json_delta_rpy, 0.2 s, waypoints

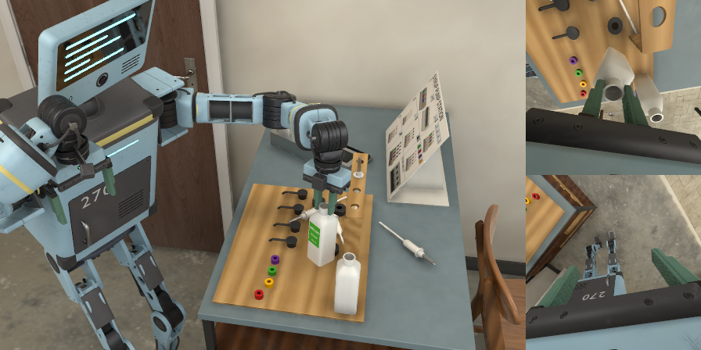R 318 -181 433, 0 0 -100, 0 -100 0, 110. L 568 316 233, 2 -7 -100, 100 9 1, 28. Base. Camera 1218 -591 1172, -55 58 -60, 74 67 -4

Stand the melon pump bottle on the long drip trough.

{"right": {"position": {"x": -0.7, "y": 0.3, "z": 0.4}, "rotation": {"roll": 0.1, "pitch": -0.1, "yaw": 0.0}}, "left": {"position": {"x": -13.8, "y": 12.6, "z": 3.1}, "rotation": {"roll": 0.1, "pitch": 0.5, "yaw": 9.0}, "grip": 0.00}, "base": {"forward": 0.5, "left": 0.3, "turn_left": 0.0}}
